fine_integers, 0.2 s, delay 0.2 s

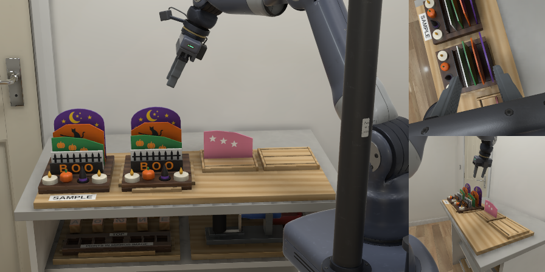R 613 258 257, 14 42 -90, 95 -31 0, 50. Camera -976 774 708, 88 -33 -34, -36 -93 -1
61261,25841,25736,-22828,-16648,-5350,5037

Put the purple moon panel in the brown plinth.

done
